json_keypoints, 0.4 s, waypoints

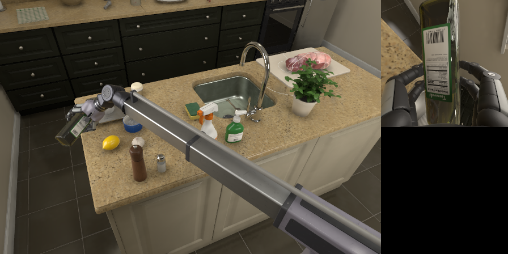R 351 1181 82, -23 71 -67, -10 66 74, 58, tips 18 -38 146, 18 36 146, -18 35 146, -18 -34 146. Camera -275 436 856, 69 25 -68, 36 -93 3
{"arm": {"points": [378.4, 1096.1, 162.1, 354.6, 1155.4, 53.3, 346.6, 1207.0, 111.1], "thumb": [18.4, -37.6, 145.6], "index": [18.4, 36.3, 146.1], "middle": [-18.4, 34.6, 146.3], "ring": [-18.4, -34.0, 145.6]}}

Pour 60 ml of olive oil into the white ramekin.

{"arm": {"points": [378.5, 1094.8, 162.9, 353.8, 1159.1, 59.7, 347.3, 1200.9, 106.6], "thumb": [18.4, -4.7, 135.6], "index": [18.4, -10.7, 127.1], "middle": [-18.4, -11.3, 127.3], "ring": [-18.4, 10.9, 127.6]}}
